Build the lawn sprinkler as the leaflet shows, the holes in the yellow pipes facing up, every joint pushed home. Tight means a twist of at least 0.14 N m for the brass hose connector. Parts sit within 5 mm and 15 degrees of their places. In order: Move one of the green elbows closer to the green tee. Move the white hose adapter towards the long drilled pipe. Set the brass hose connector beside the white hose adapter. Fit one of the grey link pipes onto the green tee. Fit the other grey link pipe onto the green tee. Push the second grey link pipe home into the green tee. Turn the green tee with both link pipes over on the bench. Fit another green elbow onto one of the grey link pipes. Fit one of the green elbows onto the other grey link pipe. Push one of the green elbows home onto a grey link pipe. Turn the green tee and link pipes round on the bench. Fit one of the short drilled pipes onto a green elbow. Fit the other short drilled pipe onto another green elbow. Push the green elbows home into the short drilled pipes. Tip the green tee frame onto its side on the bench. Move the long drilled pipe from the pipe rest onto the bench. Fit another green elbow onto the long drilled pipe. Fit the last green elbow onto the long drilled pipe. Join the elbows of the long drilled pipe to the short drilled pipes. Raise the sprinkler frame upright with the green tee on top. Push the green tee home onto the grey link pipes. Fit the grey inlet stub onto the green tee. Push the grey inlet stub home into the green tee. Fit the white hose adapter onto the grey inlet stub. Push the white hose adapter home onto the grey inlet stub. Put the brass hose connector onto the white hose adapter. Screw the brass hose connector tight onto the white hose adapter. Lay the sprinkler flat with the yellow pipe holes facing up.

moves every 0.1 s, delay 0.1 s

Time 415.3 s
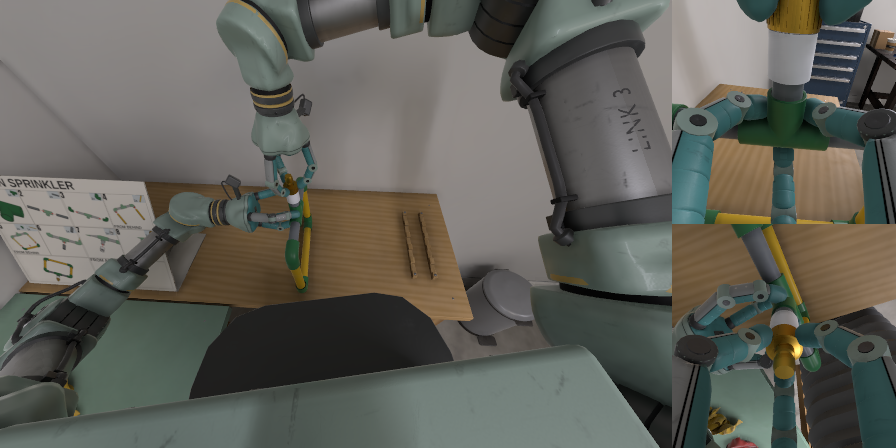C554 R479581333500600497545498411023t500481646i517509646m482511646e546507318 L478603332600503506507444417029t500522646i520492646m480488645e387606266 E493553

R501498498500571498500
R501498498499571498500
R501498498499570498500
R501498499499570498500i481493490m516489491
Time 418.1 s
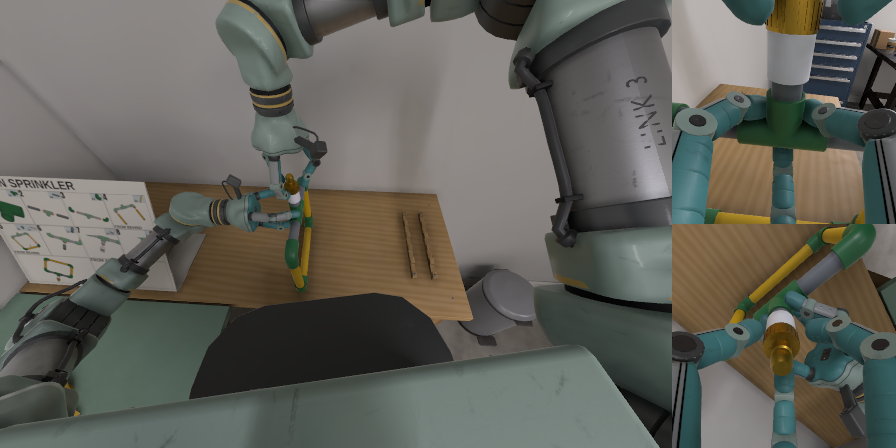C554 R479581332500600496411498455039t500473646i524514646m476514646e545504316 L478603333600503507507444417029t500522645i520492646m480487646e387606266 E493553

R501499500500458502500
R502500502500472501500 Lt499468481
R502500503
hold
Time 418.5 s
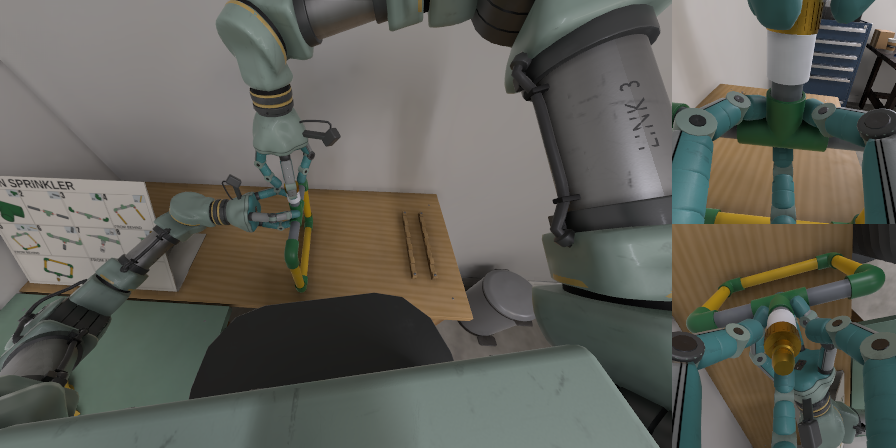C554 R479582333500600496433497426039t500473646i524514646m476514646e545506317 L478603333600503507507444417029t500522645i520492646m480487646e387606266 E493553

hold
hold
hold
Rt500504500i496498500m504497500
hold
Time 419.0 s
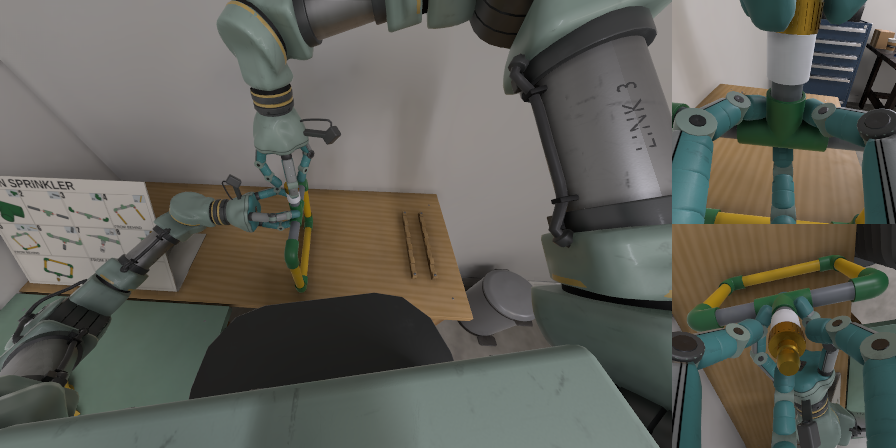C554 R479582334500600497434497425037t500474646i523513646m477513646e545506317 L478603333600503507507444417029t500522645i520492646m480487646e387606266 E493553

Rt500504500i496498500
Rt500504500i496498500m504498500
Rt500504500i501500500m504498500
Rt500504500i501500500m504498500
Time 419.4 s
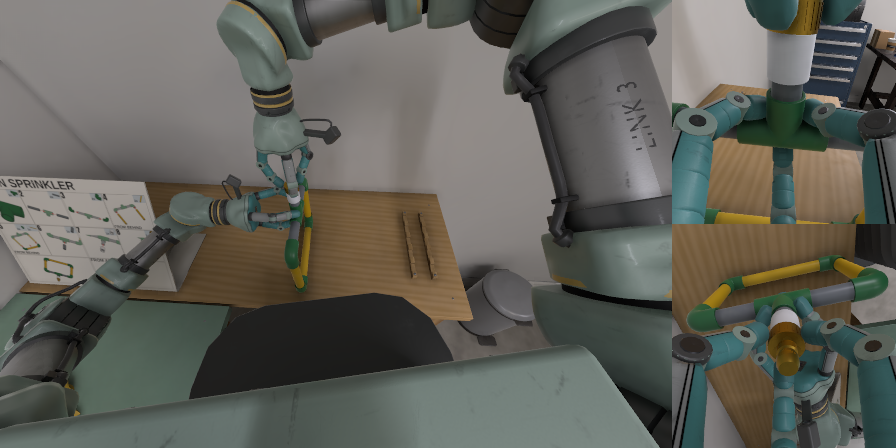C554 R479582334500600496434497425028t500479646i521512647m482510647e545506317 L478603333600503507507444417029t500522645i520492646m480487646e387606266 E493553

Rt500505500m504498500
Rt500501499i497499499m502499499
Rt500508496i487493495m511493494
Rt500515492i478487489m520488488
Rt500519490i475485485m524486484
Rt500513494i483490491m517491490
Ri483491491
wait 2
R501499499500507500500
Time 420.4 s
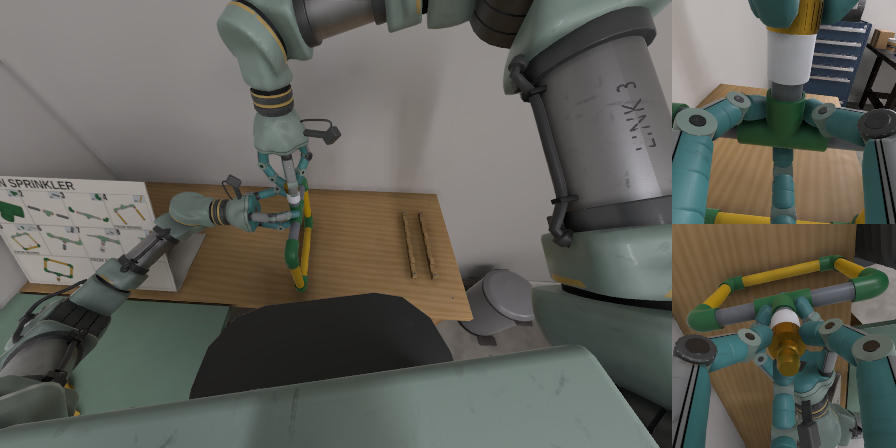C554 R479582334500600496434498425023t500482646i519511646m484508646e545506317 L478603333600503507507444417029t500522645i520492646m480487646e387606266 E493553

R501499499500515500500
R501499499500521500500
R501499499500522500500
R502499499500517500500t500515493i478491489m517488489
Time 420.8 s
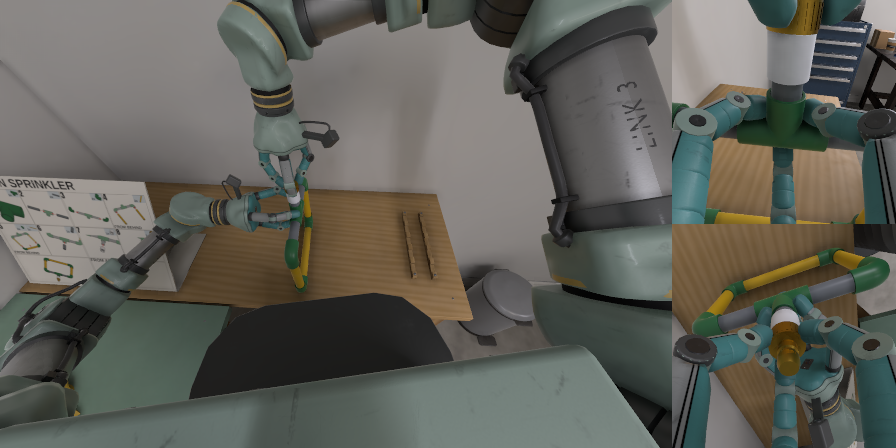C554 R479582334500600496424498435023t500482646i521509646m486510646e545506317 L478603333600503507507444417029t500522645i520492646m480487646e387606266 E493553

Rt500517492i475491487m518485488
Rt500518491i472491485m520483486
Ri471492485m519483486
R501498498m519482486 Lt499468481i458519465m540526465
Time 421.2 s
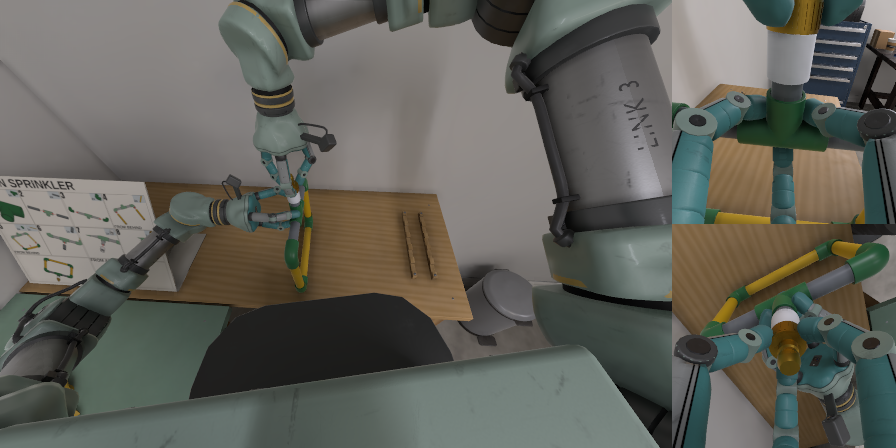C554 R479582334500600496417498444023t500482646i522508646m487511645e545505317 L478603333600503507507444417029t500522645i520492646m480487646e387606266 E493553

Rm518482486
hold
Ri471492485m518482486
Lt499468481
R501498498 Lt499468481
Lt499468481
Lt499468481
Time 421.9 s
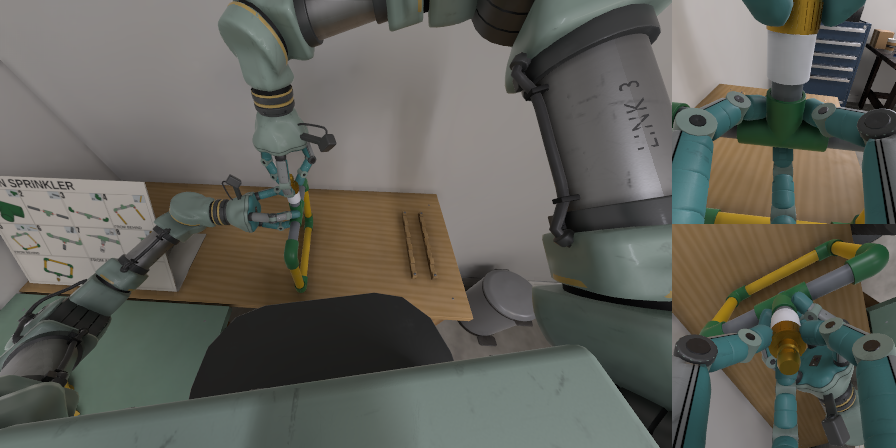C554 R479582334500600496417498444022t500482646i520511646m486510645e545505317 L478603332600503506507444417029t500522645i520492646m480487646e387606266 E493553

Rm518482486 Lt499468481
Lt499469481
Lt499469481
Lt499469481
R501498498500504500500 Lt499468481
R501498498500510499500 Lt499468482
R501498498500515499500m517482486
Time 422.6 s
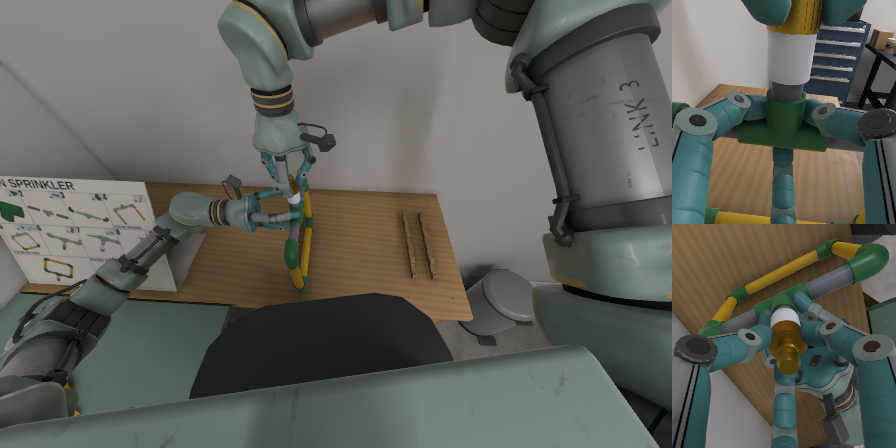C554 R479582333500600496417498445022t500482646i519511646m486509645e545505317 L478603332600503506507444417029t500522645i520492646m480487646e387606266 E493553

R501498498500518499500t500518490i473488484m519489488
R501498498500516500500m520493489
R501498498500511500500i474486484m521502492 Lt499469481m539525465
R500498499t500513493i474482483m519508494 Lt499469482m540526465
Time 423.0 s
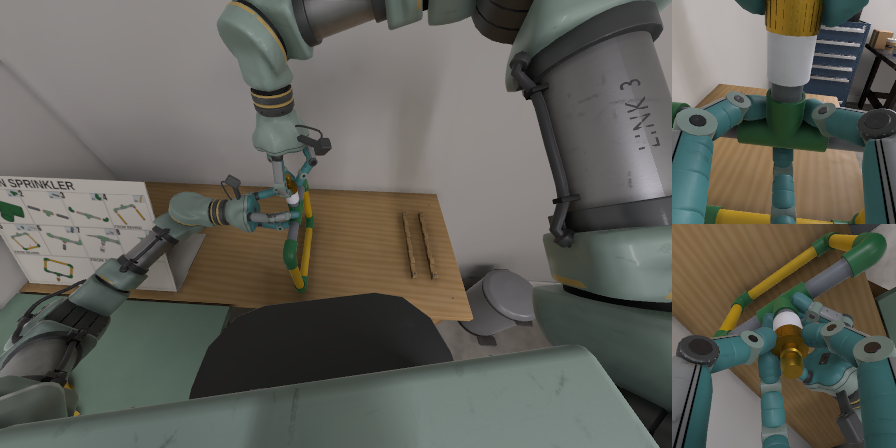C554 R479582333500600496408499460017t500488643i517514646m488492640e545505316 L478603333600503506507444417029t500522645i520492645m479487646e387606266 E493553

Rt500510495i476480482m515513498 Lt499469482i459519466m540526463
Ri476479482m516514498
Rt500510495i476486484m519512496 Lt499469482m540525465
Rt500509495i486497494m519498490 Lt499469482i460518468m541525463
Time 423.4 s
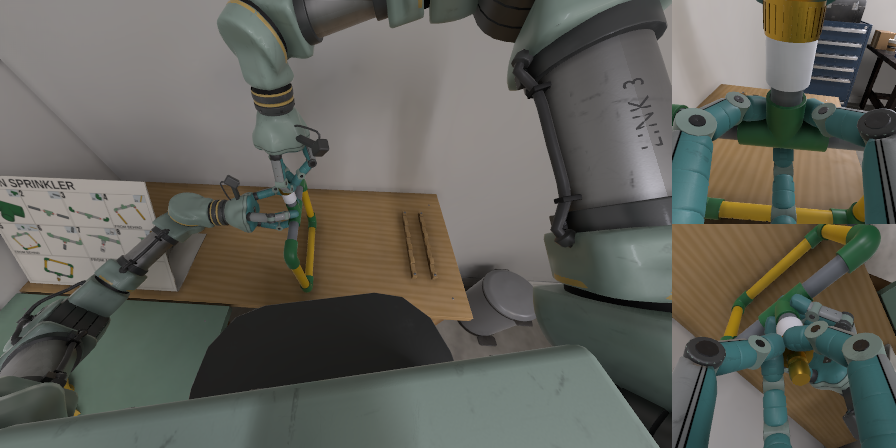C554 R479581334500600496407499463001t500493641i508500639m490497641e545504316 L477603333600503507507444417029t500522646i520492645m479488646e387607266 E493553

Rt500509495m518495489
R501499498500502500500t500494506i505506507m496502505 Lt499473484i460516468m543521463
R501499498500505500500t500495505i504505506m497503505 Lt499474485m542518467
R502499499500507500500t500497504i502504505m499502504 Lt499474485
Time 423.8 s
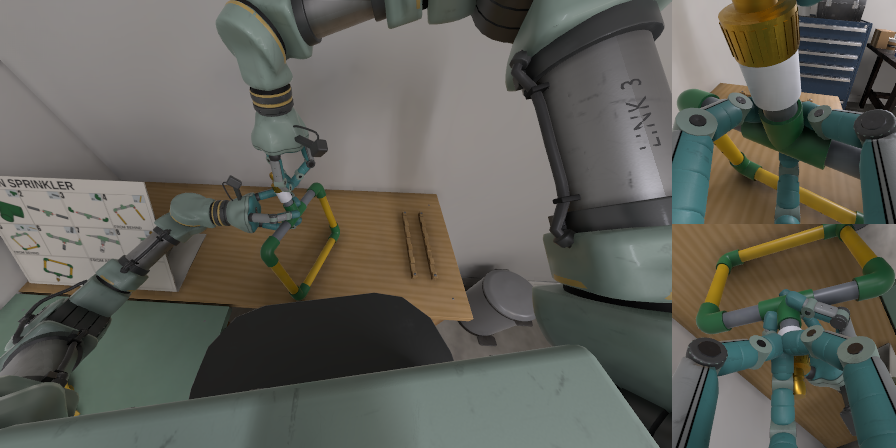C554 R479582333500600496407499464000t500492643i508502642m493502643e544505316 L478604332600504507508444417025t500518644i518493644m478493645e387607266 E493553

R502499499t500503501i498500502m503500501 Lt498474485m543517465
Rt500505500i496498500m504499500 Lt498475485i461518468
Rt500505500i495498500m504499500 Lt498475485
Rt500505500i495497500 Lt498476486m543517466
